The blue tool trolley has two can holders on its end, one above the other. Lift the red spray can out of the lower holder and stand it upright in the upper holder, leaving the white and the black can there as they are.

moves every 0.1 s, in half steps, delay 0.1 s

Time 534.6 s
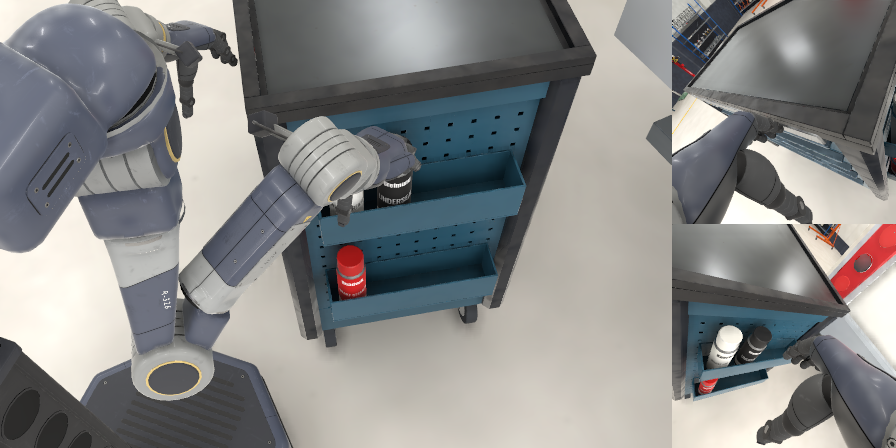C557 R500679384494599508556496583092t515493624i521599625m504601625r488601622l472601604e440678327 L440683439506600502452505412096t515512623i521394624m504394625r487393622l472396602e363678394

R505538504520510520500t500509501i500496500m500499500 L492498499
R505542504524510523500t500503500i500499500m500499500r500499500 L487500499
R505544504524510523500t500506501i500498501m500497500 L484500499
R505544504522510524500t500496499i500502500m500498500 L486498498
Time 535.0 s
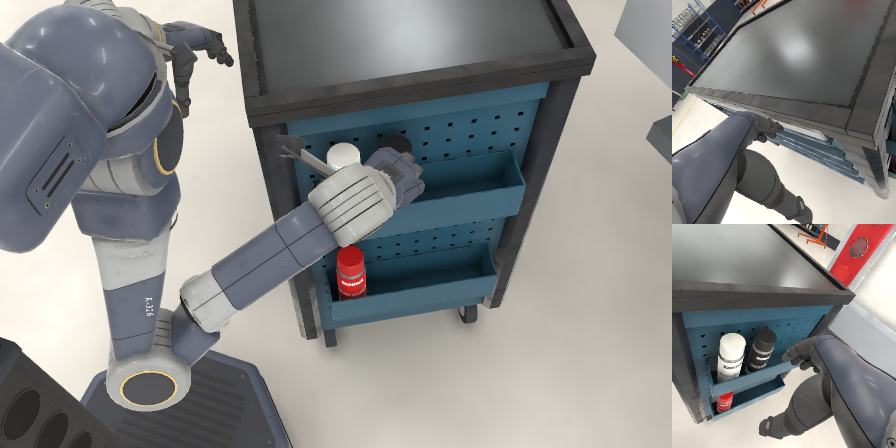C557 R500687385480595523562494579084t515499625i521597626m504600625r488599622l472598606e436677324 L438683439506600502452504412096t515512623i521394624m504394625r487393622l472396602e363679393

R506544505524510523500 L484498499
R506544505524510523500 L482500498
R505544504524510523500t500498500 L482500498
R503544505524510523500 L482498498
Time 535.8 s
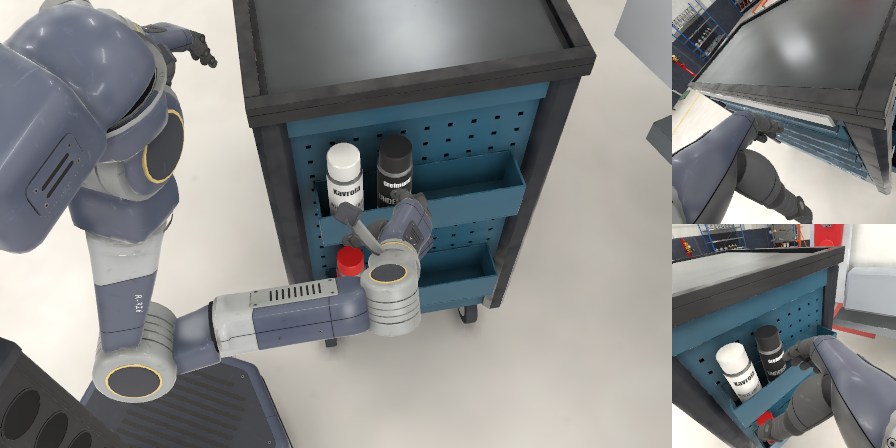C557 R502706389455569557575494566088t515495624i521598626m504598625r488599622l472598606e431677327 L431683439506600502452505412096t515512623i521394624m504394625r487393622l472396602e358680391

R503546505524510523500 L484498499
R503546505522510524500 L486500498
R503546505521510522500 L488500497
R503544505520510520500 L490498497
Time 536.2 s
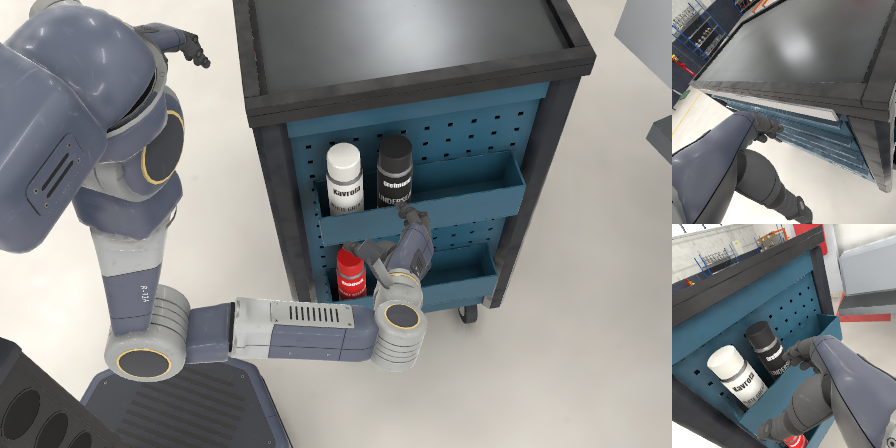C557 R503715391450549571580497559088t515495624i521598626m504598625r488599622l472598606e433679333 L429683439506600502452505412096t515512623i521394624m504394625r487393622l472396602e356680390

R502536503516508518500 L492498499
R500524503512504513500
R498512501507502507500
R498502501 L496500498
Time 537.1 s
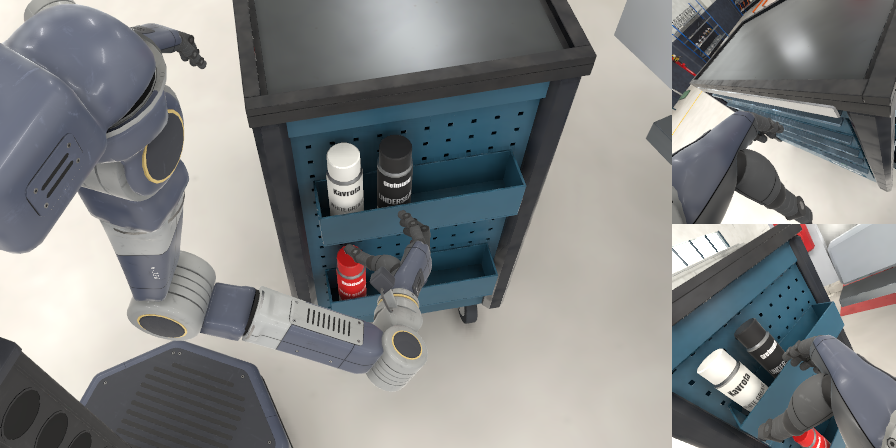C557 R504722393448534579584500555088t515495624i521598626m504598625r488599622l472598606e438681347 L427683438506600502452505412096t515512623i521394624m504394625r487393622l472396602e355680390

R496498498 L497498500
hold
hold
hold
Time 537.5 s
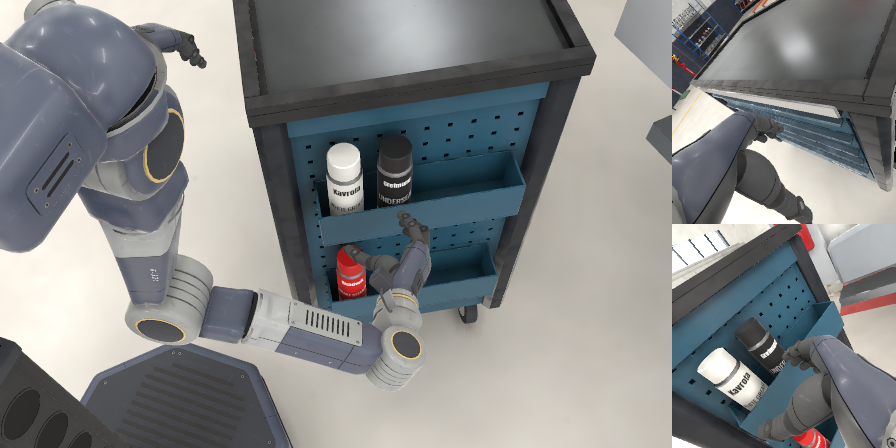C557 R504722393448534579584500555088t515495624i521598626m504598625r488599622l472598606e438681345 L427682438506600502452505412096t515512623i521394624m504394625r487393622l472396602e355680390

hold
R499502498 L497502500
R499508498e501508504 L496508498e499508498
R497516500e499518498 L498516497e500518500
R499524498e498528497 L499524498e501528502
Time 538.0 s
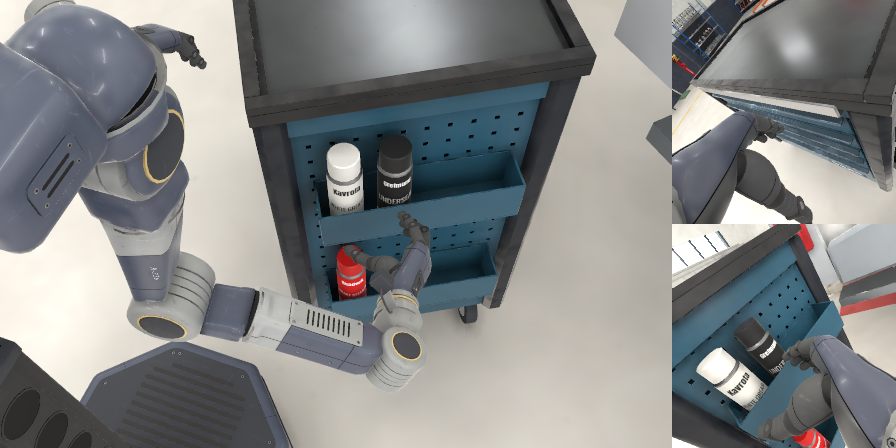C557 R504723393448534579584500555088t515495624i521598626m504598625r488599622l472598606e438682346 L427683439506600502452504412096t515512623i521394624m504394625r487393622l472396602e354681389

R499532498e499536498 L499532498e501536502
R497540500e501542504 L497540500e500542500
R499548498e506544515 L497548500e496544498
R499550498e509542523 L499552498e494544495
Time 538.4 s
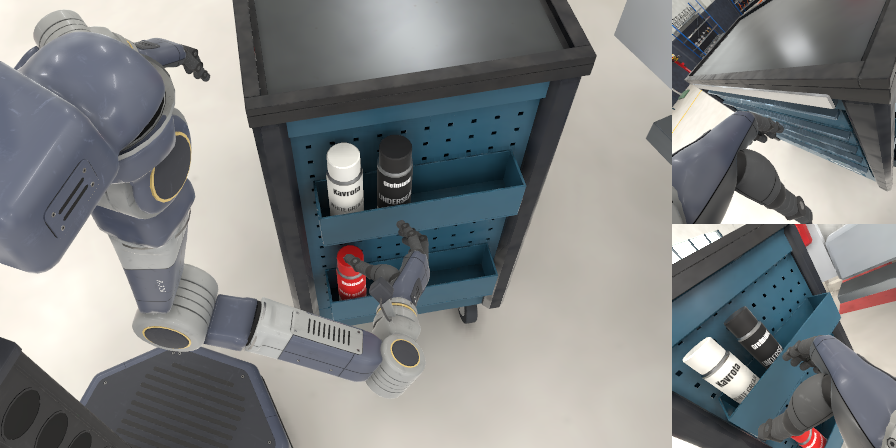C557 R504730393448534579584500555088t515495624i521598626m504598625r488599622l472598606e438689346 L427691438506600502452505412096t515512623i521394624m504394625r487393622l472396602e354688390

R497546500e507542520 L499548498e495542496
R499542498e503540508 L497542500e497540500
R497538500e499540496 L497536500e501540502
R500536497e499540496 L499536498e501540502
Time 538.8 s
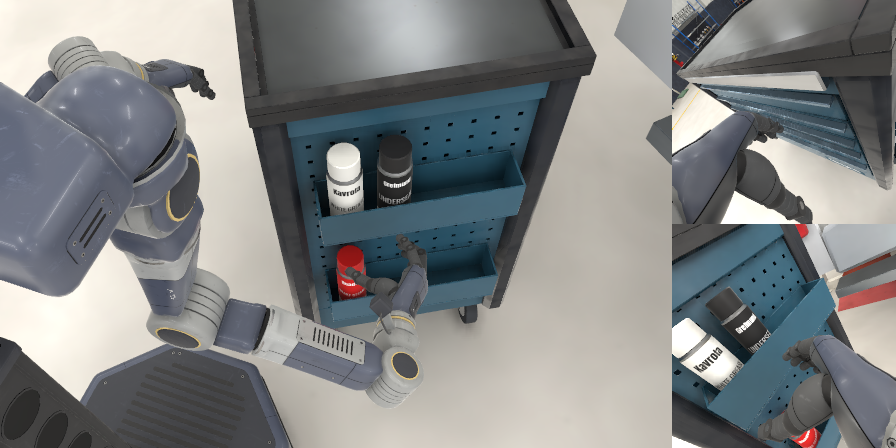C557 R504741393448534579584500555088t515495624i521598626m504598625r488599622l472598606e439698350 L427701439506600502452505412096t515512623i521394624m504394625r487393622l472396602e353698389

R500540500e502540503 L499540498e500540500
R499540498e501540502 L497540500e499540498
R499536498e498540497 L497538500e500540500
R497538500e498540501 L498540497e500540500
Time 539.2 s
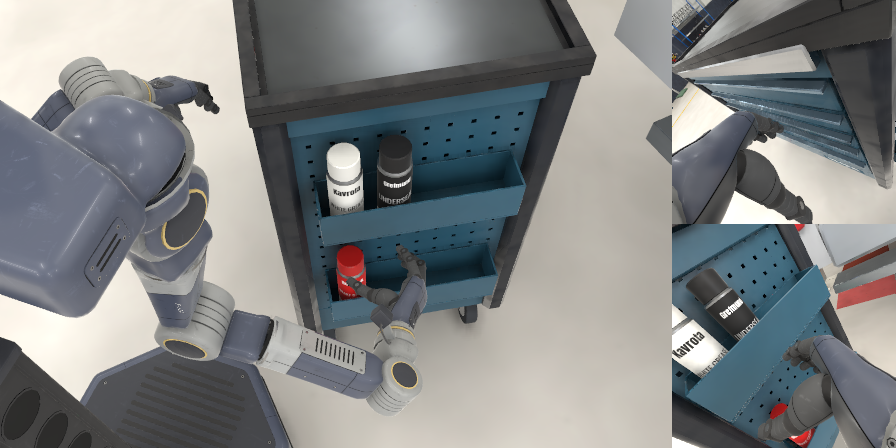C557 R504750393448534579584500555088t515495624i521598626m504598625r488599622l472598606e439707350 L427710439506600502452505412096t515512623i521394624m504394625r487393622l472396602e353706389

R499540498e500540503 L499538498e500540500
R498538501e499540498 L497538500e501540502
R500536500e498540494 L497536500e501540502
R499538498e501540502 L499540498e500540500
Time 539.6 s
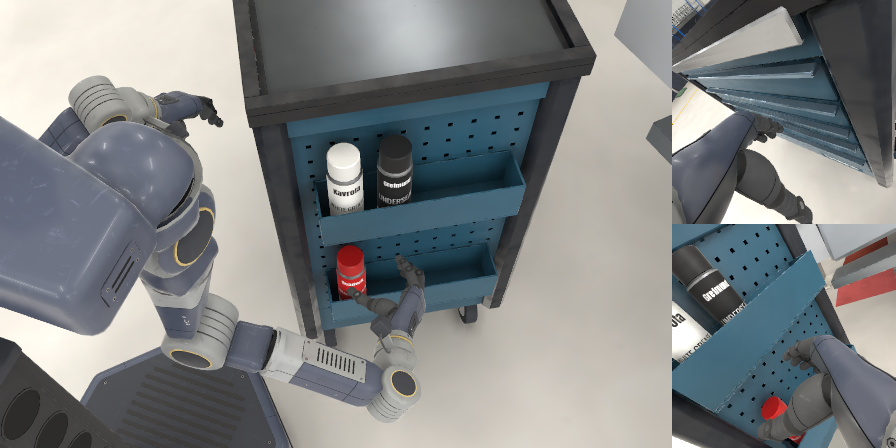C557 R504758393448534579584500555088t515495624i521598626m504598625r488599622l472598606e439716350 L427719439506600502452505412096t515512623i521394624m504394625r487393622l472396602e353715389

R499538498e501540502 L499538498e500540500
R497538500e498540497 L497538500e502540499
R499538498e499540498 L497538500e500540500
R499540498e500540503 L499540498e500540500
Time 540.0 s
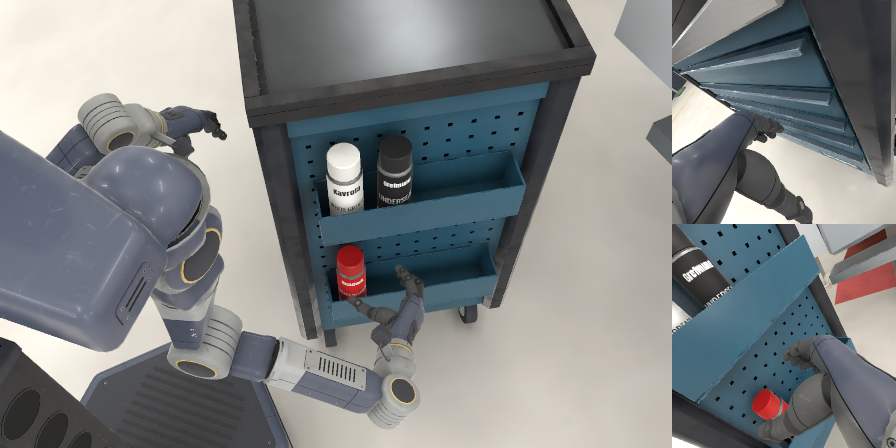C557 R504768393448534579584500555088t515495624i521598626m504598625r488599622l472598606e439727349 L427728439506600502452504412096t515512623i521394624m504394625r487393622l472396602e354726389

R499540498e501540504 L499540498e500540500
R498538501e500540500 L499540498e500540500
R498536501e498540497 L499538498e501540502
R499538498e498540497 L497538500e500540500
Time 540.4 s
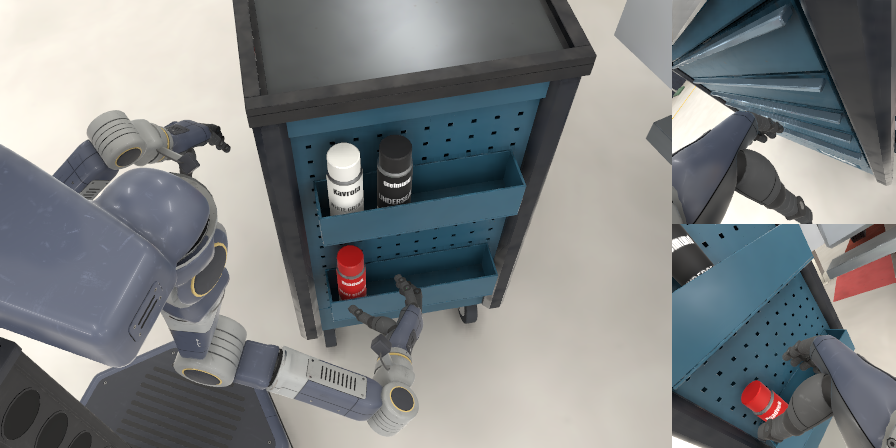C557 R504777393448534579584500555088t515495624i521598626m504598625r488599622l472598606e439735349 L427737438506600502452505412096t515512623i521394624m504394625r487393622l472396602e354735389

R499540498e501540502 L497538500e500540500
R499540498e501540502 L499538498e500540500
R499536498e499540498 L499538498e500540500
R499534498e496540491 L497536500e503540500
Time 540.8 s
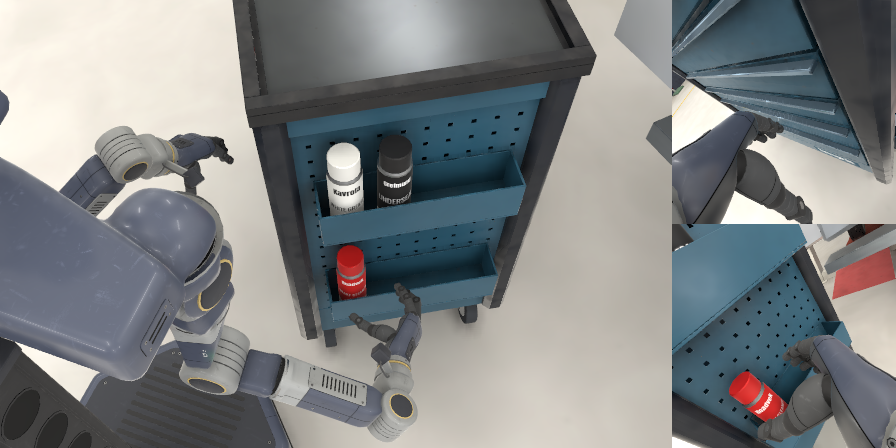C557 R504786393448534579584500555088t515495624i521598626m504598625r488599622l472598606e439744349 L427746438506600502452505412096t515512623i521394624m504394625r487393622l472396602e354744389

R497530500e492540479 L497530500e507540503
R498522501e493534476 L499520498e508532504
R500512500e496520488 L500512500e505518504
R499504498
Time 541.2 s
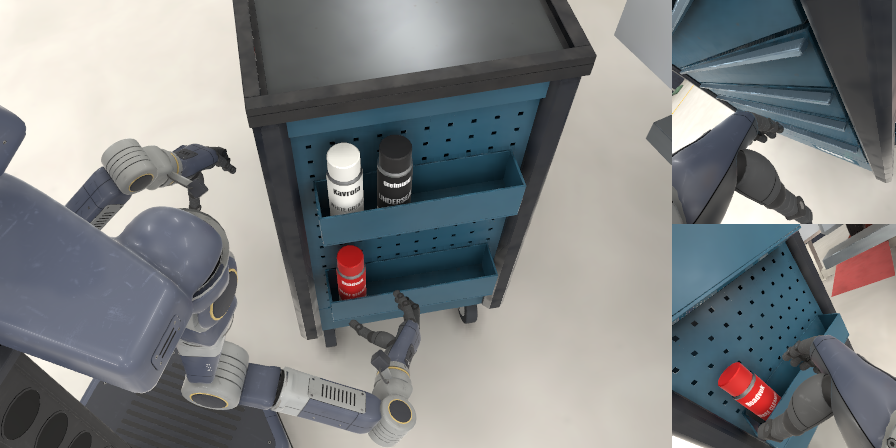C557 R504792393448534578584500555088t515495624i521598626m504598625r488599622l472598606e438751346 L427752438506600502452505412096t515512623i521394624m504394625r487393622l472396602e355750390

L499502498
hold
hold
R500500503
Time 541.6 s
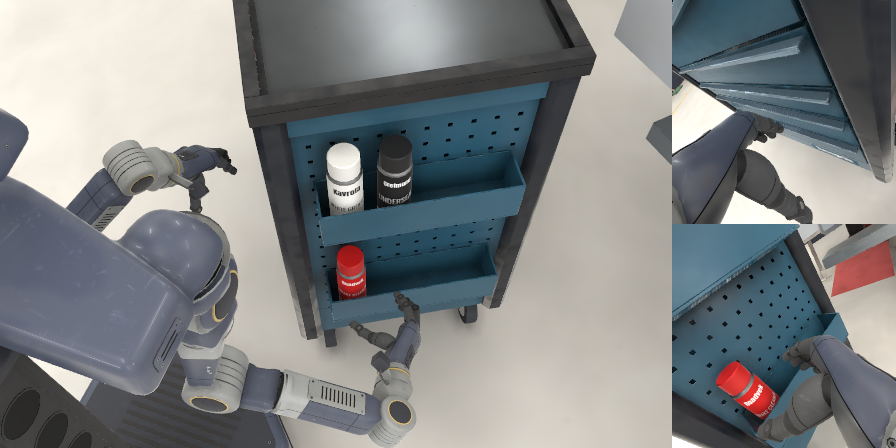C557 R504792393448534579584500555088t515495624i521598626m504598625r488599622l472598606e438751346 L427752438506600502452505412096t515512623i521394624m504394625r487393622l472396602e355750390

R494502516
R489506533
R482510550
R477514564
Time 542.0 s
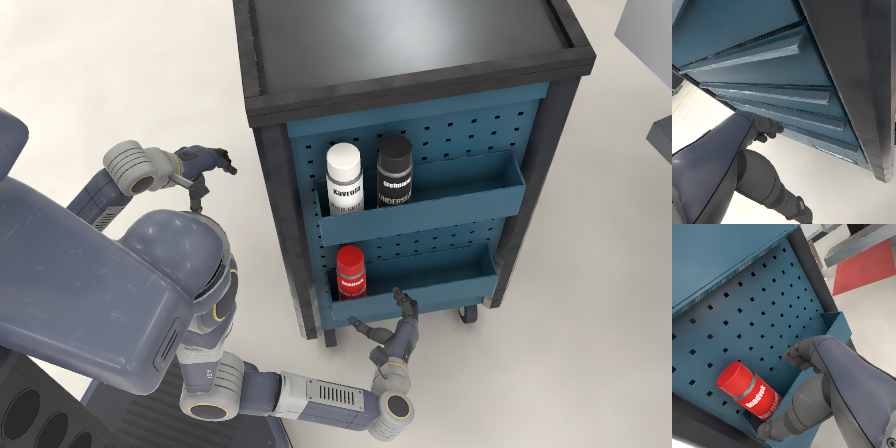C557 R503793396448534578583500555088t515495624i521598626m504598625r488599622l472598606e436751342 L427752438506600502452505412096t515512623i521394624m504394625r487393622l472396602e355750390

R472516567
R469518564
R468518558
R467520551
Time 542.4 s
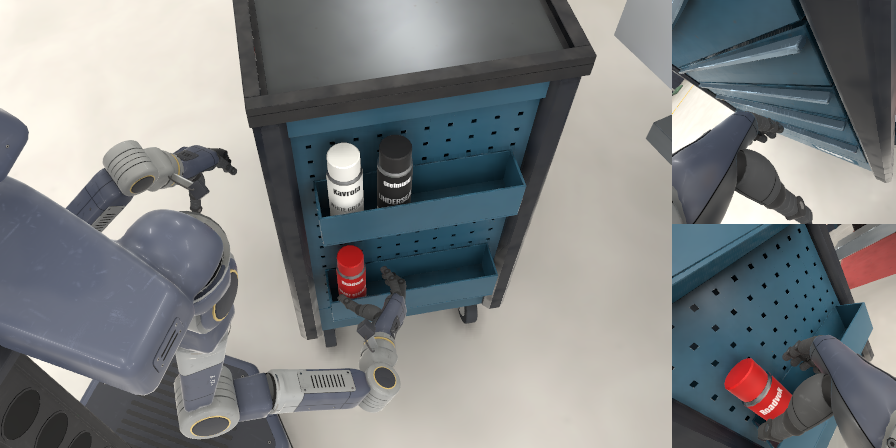C557 R497796411448534579583500555088t515495624i521598626m504598625r488599622l472598606e435750336 L427752438506600502452504412096t515512623i521394624m504394625r487393622l472396602e355750390

R474518539
R481512528
R489506515
hold
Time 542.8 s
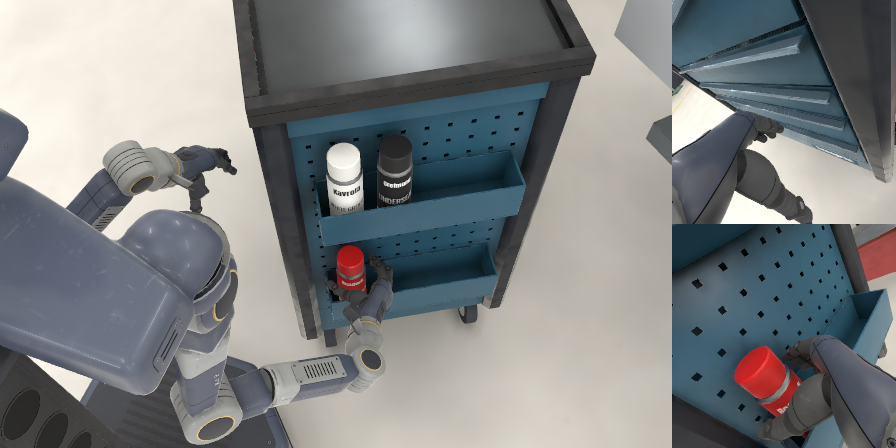C557 R492800420448534579584500555088t515495624i521598626m504598625r488599622l472598606e435750334 L427752438506600502452505412096t515512623i521394624m504394625r487393622l472396602e355750390

hold
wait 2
Rt500504500i500496500m500496500r500496500l500496502
Rt500512500i500488500m500488500r500488500l500489503
Ri500489500m500488500r500488500l500489503
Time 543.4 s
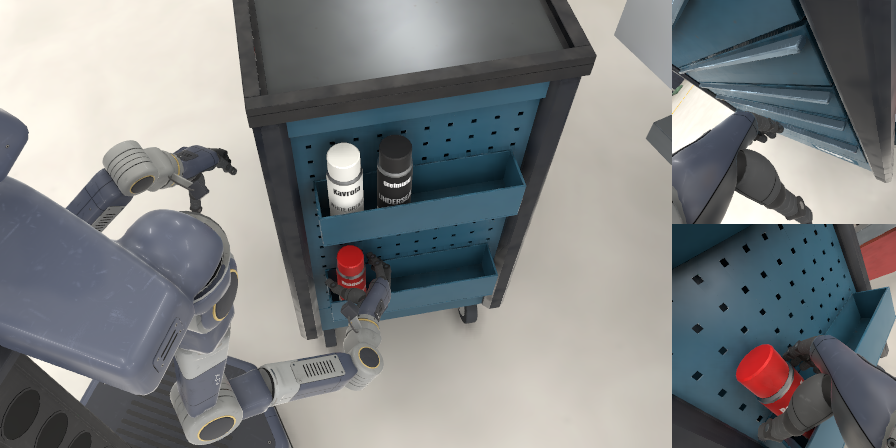C557 R491800420448534579584500555082t515498625i521595626m504596625r488596622l472595607e435750334 L427752438506600502452505412096t515512623i521394624m504394625r487393622l472396602e355750390

Rt500510500i500489500m500488500r500488500l500489501
Rt500511500i500489500m500488500r500488500l500495500
Rt500510500i500490500m500495500r500494500l500496500
Rt500498500i500501500m500499500r500495500l500497500
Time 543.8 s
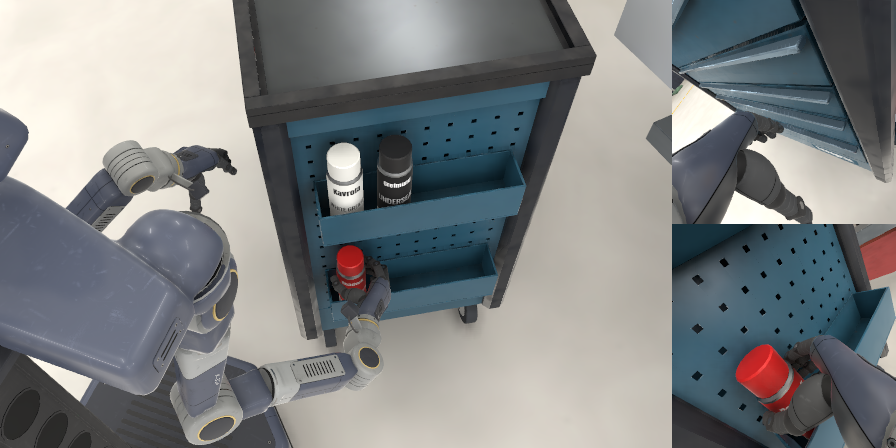C557 R491800420448534579584500555057t515510625i521582626m504582626r488582622l472582609e435750334 L427752438506600502452505412096t515512623i521394624m504394625r487393622l472396602e355750390

Rt501512499i500496499m500497499r500499500
Rt502526496i500489498m500493498r500497500
Rt502536492i499483497m500490498r500496499
R500494500t502533493r500495499
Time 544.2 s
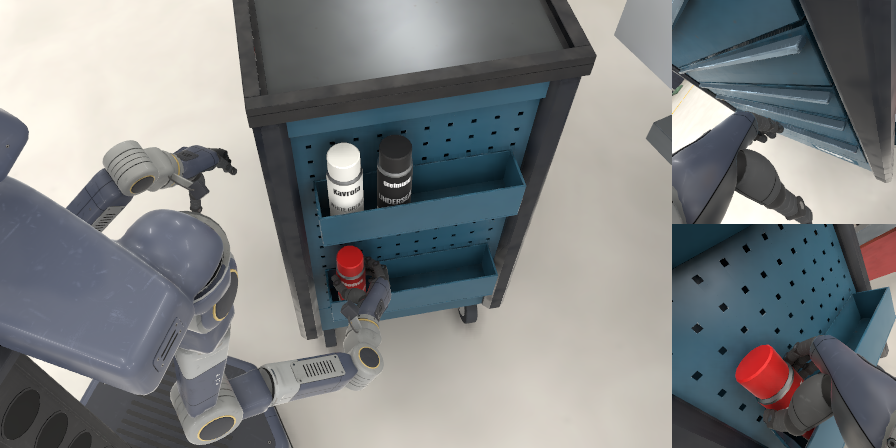C557 R491800420448534579584500555054t516512624i521580625m504582625r487580622l472579609e435750334 L427752438506600502452505412096t515512623i521394624m504394625r487393622l472396602e355750390

R500476500t502535492i499480497m500487498l500496500
R498454501
R498432501t502534492i500481497
R499418498t502533492i500482497
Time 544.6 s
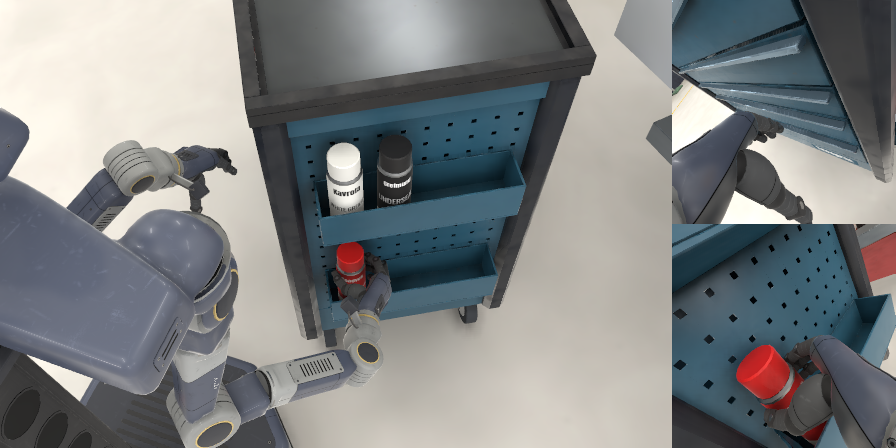C557 R491794420448534578584500555053t515513625i520580625m503581626r487580622l472576609e435749331 L427752438506600502452504412096t515512623i521394624m504394625r487393622l472396602e355750390

R499414498t502531493i500483497m501489498
R500418493t502530494e496488464
R505438462t502529494i500484498r501496500
R510462429t502528495
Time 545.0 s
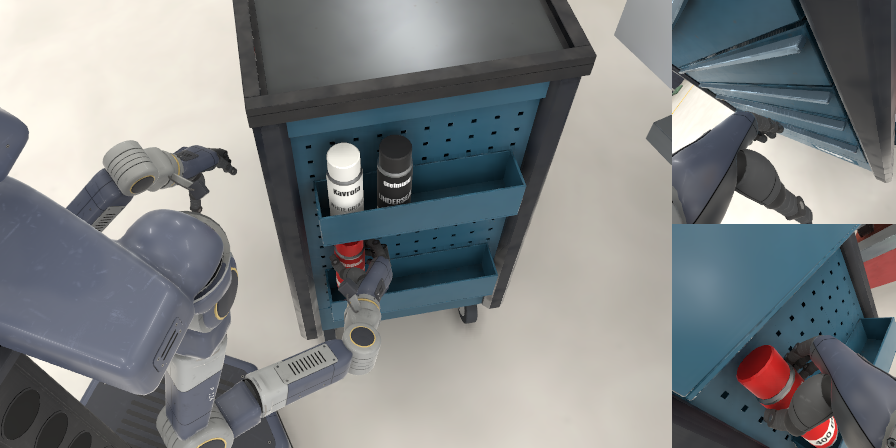C557 R491777419448534578584500555053t515512624i520580625m504581626r487580622l472575609e433746323 L427752438506600502452504412096t515512623i521394624m504394625r487393622l472396602e355750390

R515480408t501527495i500485498m500490498
R518484406
R532468421503504500500t501526495i500486498
R545444443503508500500e505500497
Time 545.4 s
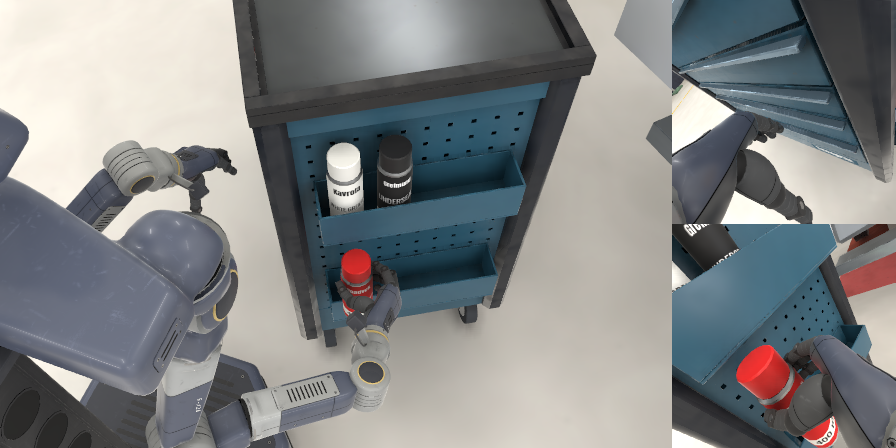C557 R495772400449534579584500554053t515512624i521580626m504581626r487580622l472575609e429743318 L427752438506600502452505412096t515512623i521394624m504394625r487393622l472396602e355750390

R555422473506512501500e516506506
R559412497506514501500e523512518
R561408506506514501500e530516528
R561408506507516503500e537516530
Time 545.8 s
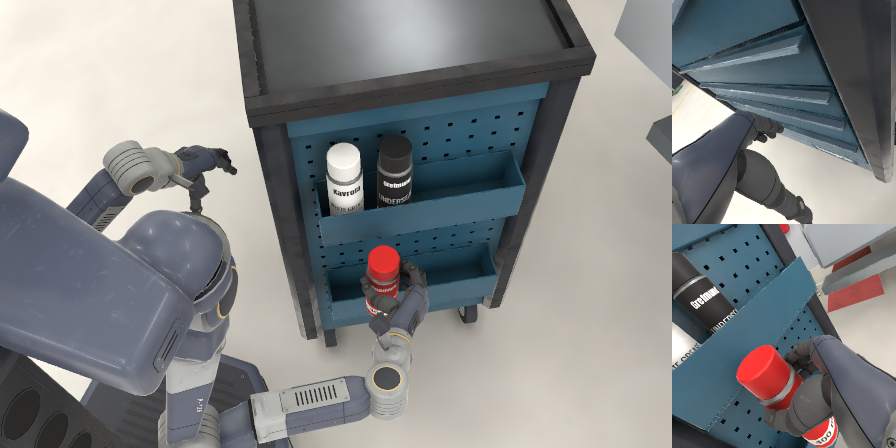C557 R508756395456531584589499546053t515512624i521580626m503581626r487580622l472575609e432745319 L427752438506600502452505412096t515512623i521394624m504394625r487393622l472396602e355750390

R561406506507516503500e543514526
R561408506506516501500t502527495i500485498e552504504
R561408506506516501500e562492473
R562406505506516501500e569480455
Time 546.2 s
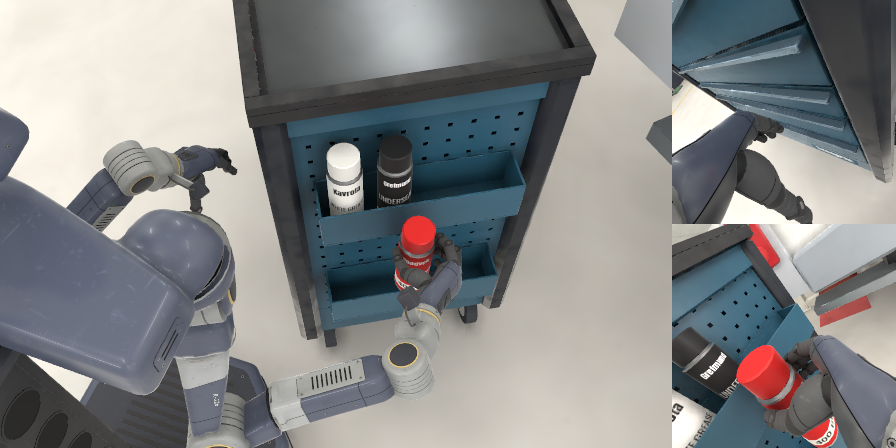C557 R522736397465528590593499536053t515512624i521580626m503581626r487580622l472575609e442747323 L427752438506600502452504412096t515512623i521394624m504394625r487393622l472396602e355750390

R562404505506516501500e574472452
R562406505507518503500e576464455
R561406506507518503500
R560406504506518501500
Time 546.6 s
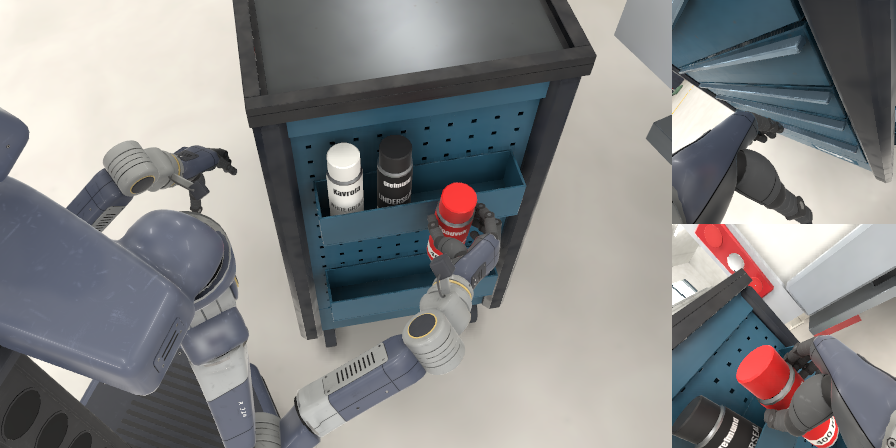C557 R536717399475524594597500526053t515512624i521580626m503581626r487580622l472575609e458741313 L427752438506600502452505412096t515512623i521394624m504394625r487393622l472396602e355750390

R558408502506516501500
R556416502506514501500
R541434502506512501500
R528454502504510499500
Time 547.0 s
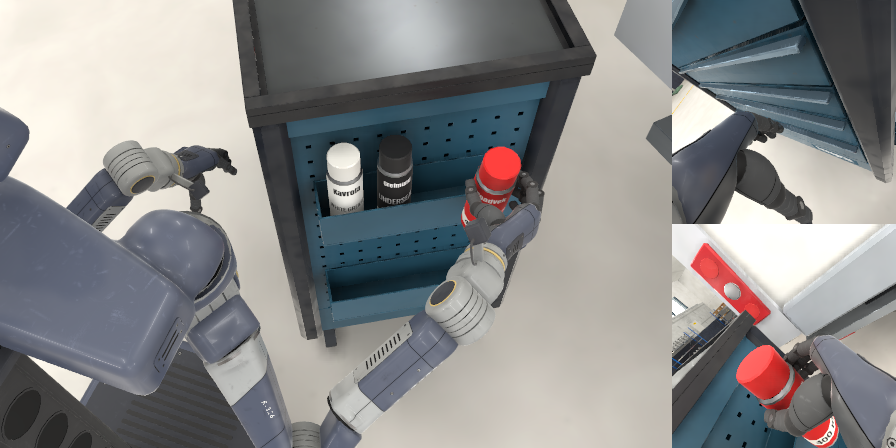C557 R549698401484520597599501516053t515512624i521580626m504581626r487580622l472575609e475730306 L427752438506600502452505412096t515512623i521394624m504394625r487393622l472396602e355750390

R513474501
hold
hold
R498498497
R497498500
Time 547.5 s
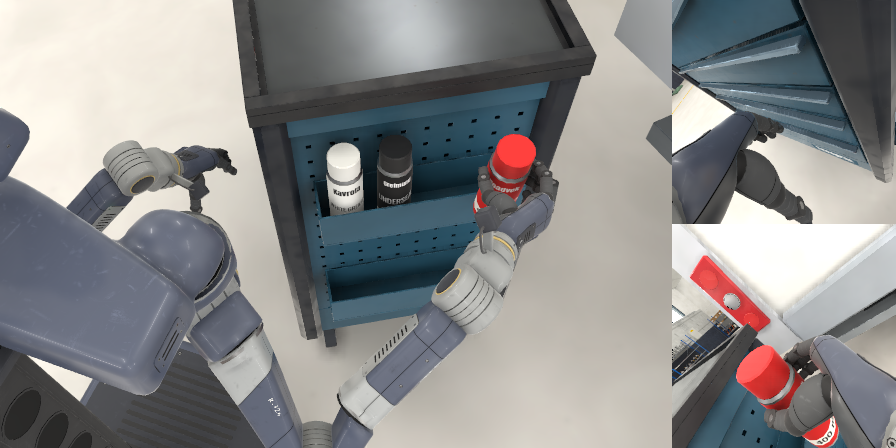C557 R552694401487519597599500513053t515512624i521580626m504581626r487580622l472575609e480726305 L427752438506600502452504412096t515512623i521394624m504394625r487393622l472396602e354750390

R494498516
R490498537
R486498557
R485498568e530500528
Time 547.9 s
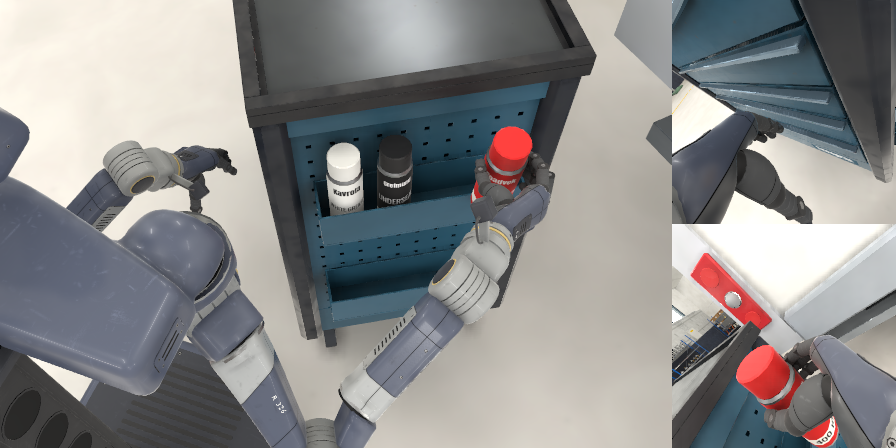C557 R551694406488519597599500513053t515512624i521580626m504581626r487580622l472575609e481726306 L427752438506600502452505412096t515512623i521394624m504394625r487393622l472396602e355750390

R485498572500500500500
R486502569
R487522551497500500500
R491540531494500499500
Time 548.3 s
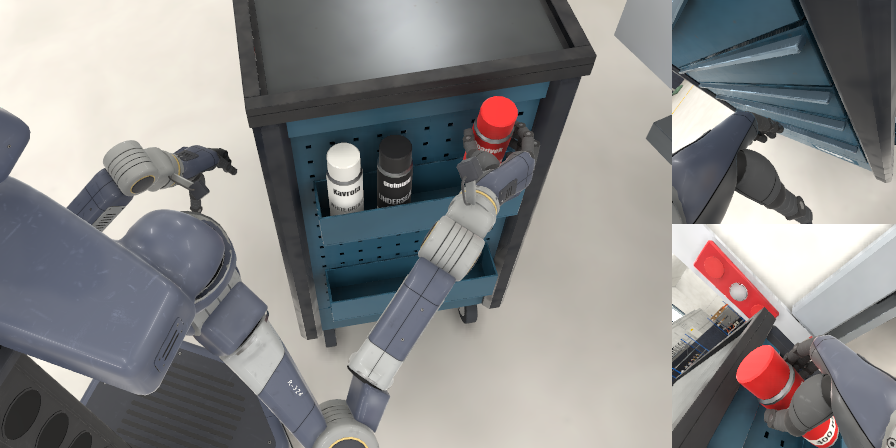C557 R548696422487520597599501513053t515512624i521580626m504581626r487580622l472575609e488726313 L427752438506600502452504412096t515512623i521394624m504394625r487393622l472396602e355750390

R492550520492500499500
R494552516486500498500
R494554516483502497500
R494552516485502496500
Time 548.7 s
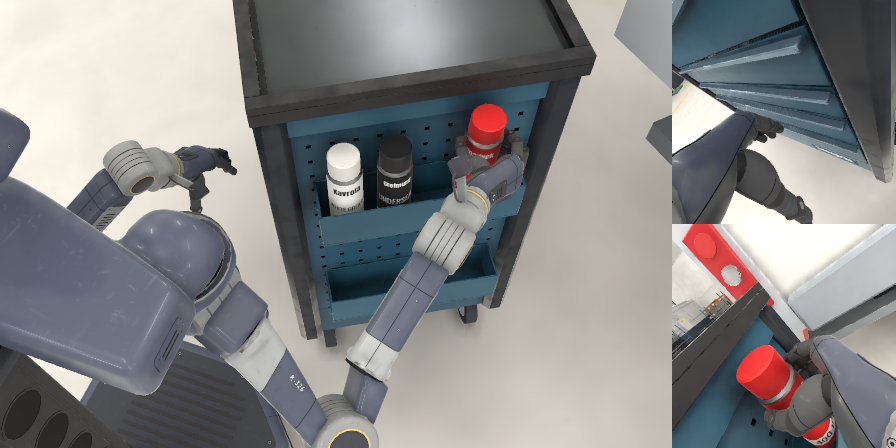C557 R547708427488528595599501513053t515512624i521580626m504581626r487580622l472575609e487728316 L427752438506600502452505412096t515512623i521394624m504394625r487393622l472396602e355750390

R495542511489500498500
R496534505
R497526500
R499520498
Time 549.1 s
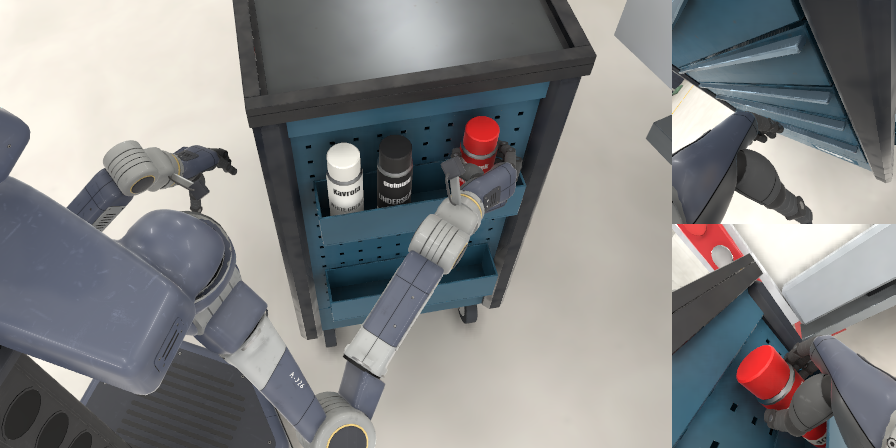C557 R547718429488534593599500512053t515512624i521580626m504581626r487580622l472575609e485731318 L427752438506600502452504412096t515512623i521394624m504394625r487393622l472396602e355750390

R499514498
R498512497
R498506497
hold
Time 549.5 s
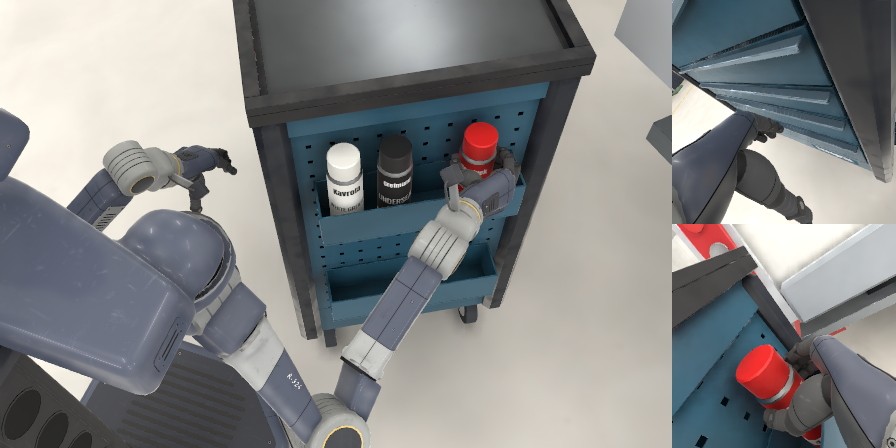C557 R547721429488534593599500512053t516512624i521580626m504581626r488580622l472575609e484732317 L427752438506600502452505412096t515512623i521394624m504394625r487393622l472396602e355750390

hold
R499498498500500500500
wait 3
R497496500
hold
hold
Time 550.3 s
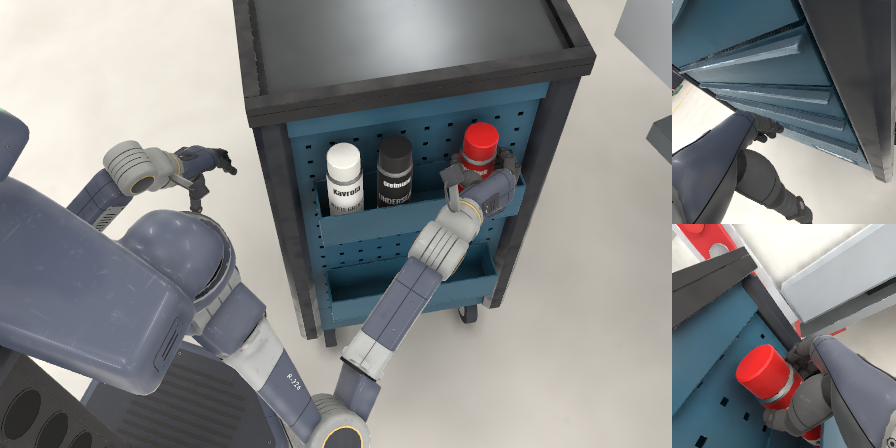C557 R547721429488534593599500512053t516512624i521580626m504581626r488580622l472575609e484732317 L427752438506600502452505412096t515512623i521394624m504394625r487393622l472396602e355750390

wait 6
Rt500515498i500492499m501494499r500498500
Rt500501500i500499500m500499500r500499500
Rt500499500i500501500m500501500r500501500l500502500
Rt500498500i500503500m500503500r500503500l500503500
Rt500498500i500504500m500504500r500504500l500504500
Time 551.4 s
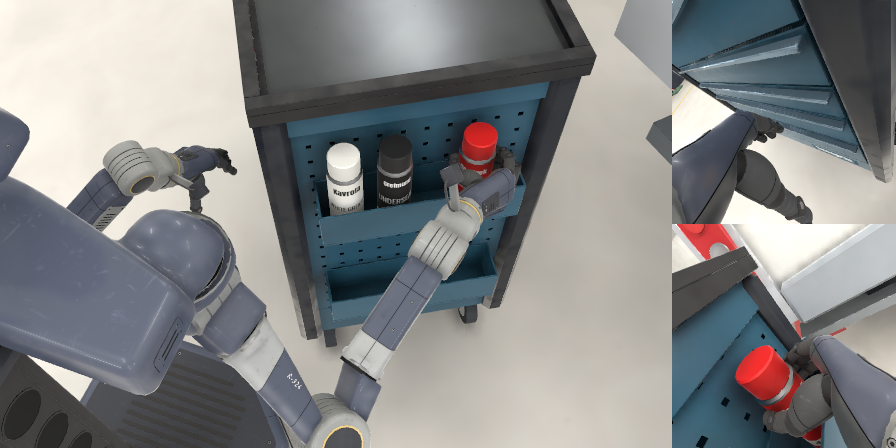C557 R547720429488534593599500512058t515509624i521582626m504583626r487581622l472577609e484732318 L427752438506600502452505412096t515512623i521394624m504394625r487393622l472396602e355750390

Rt500494500i500507500m500507500r500507500l500510500
Rt500488500i500512500m500511500r500512500l500517498
Rt500491500i500509500m500508500
Rt500496500
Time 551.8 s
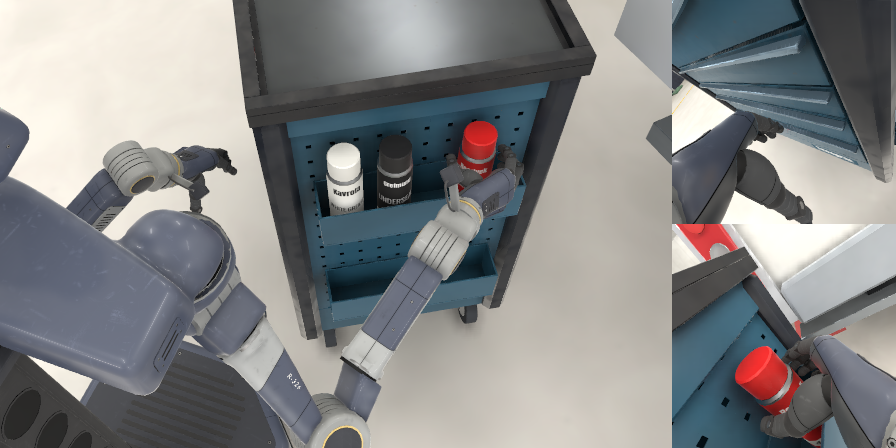C557 R547720429488534593599500512077t515500625i521592626m504592626r487591622l472592608e484732317 L427752438506600502452505412096t515512623i521394624m504394625r487393622l472396602e355750390

Rl501502499
R499498491
R501498477497500500500
R502492459
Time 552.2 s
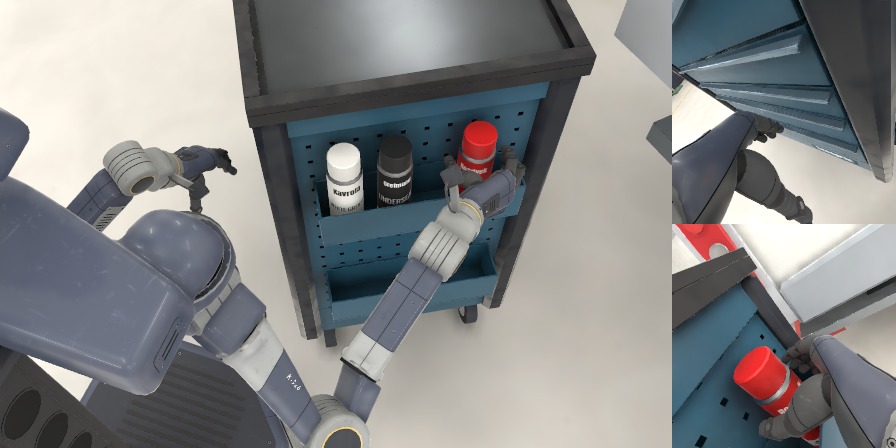C557 R547720427488534593599500512080t515499625i521594626m504594626r487594622l473595607e484732317 L427752438506600502452504412096t515512623i521394624m504394625r487393622l472396602e355750390

R502482442
R505474428
R509474420
R509478417
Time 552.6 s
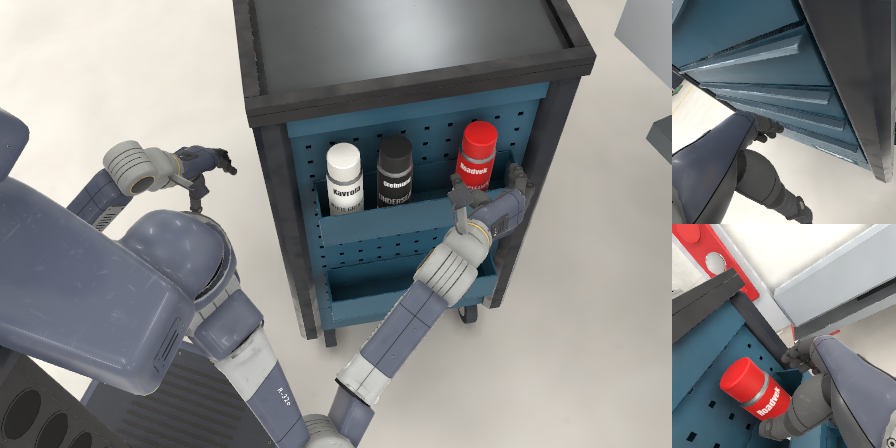C557 R549716412489535593599500512080t515499625i521594626m504594626r487594622l473594607e479728306 L427752438506600502452505412096t515512623i521394624m504394625r487393622l472396602e355750390

R509480420
R507484431
R505488449
R502492469
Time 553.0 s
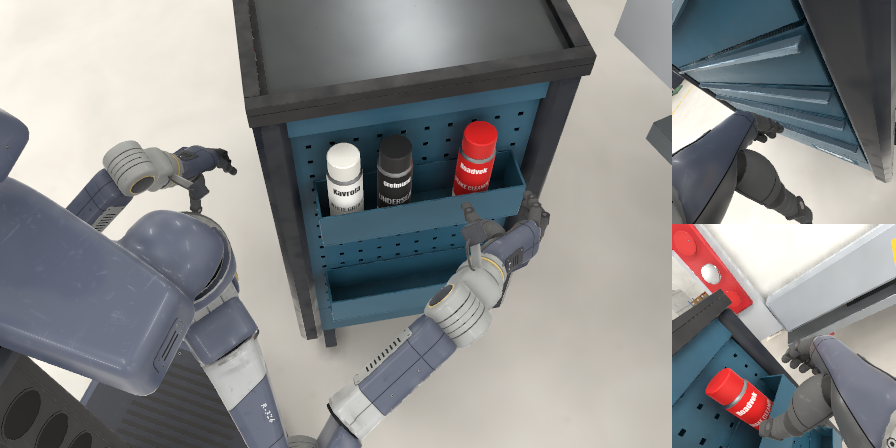C557 R551713398489535593599500512080t515499625i521594626m504594626r487594622l473594607e475726301 L427752438506600502452505412096t515512623i521394624m504394625r487393622l472396602e355750390

R500496486
hold
hold
hold
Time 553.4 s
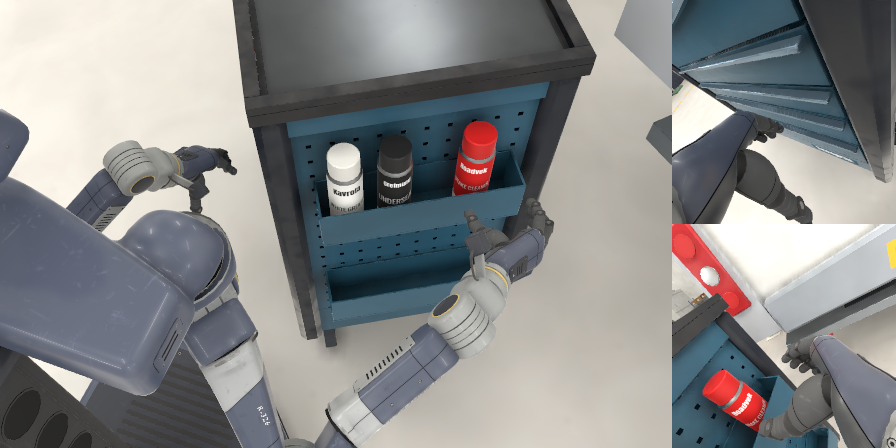C557 R551713395488535593599500512080t515499625i521594626m504594626r487594622l473594607e473726300 L427752438506600502452505412096t515512623i521394624m504394625r487393622l472396602e355750390

hold
hold
hold
hold
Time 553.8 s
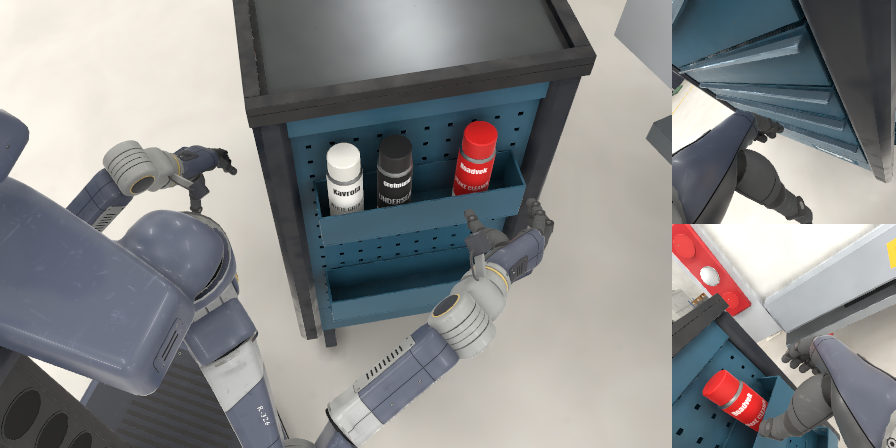C557 R551713396488535593599500512080t515499625i521594626m504594626r487594622l473594607e473726300 L427752438506600502452505412096t515512623i521394624m504394625r487393622l472396602e355750390

hold
hold
hold
hold
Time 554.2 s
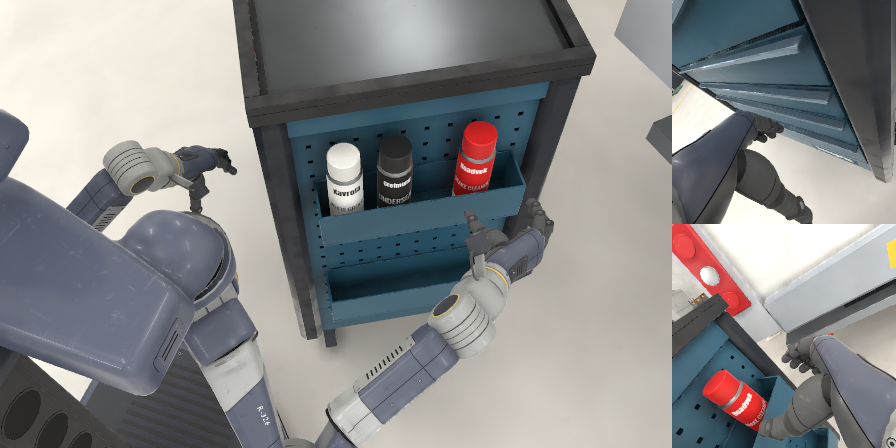C557 R551713396488535593599500512080t515499625i521594626m504594626r487594622l473594607e473726300 L427752438506600502452505412096t515512623i521394624m504394625r487393622l472396602e355750390

done
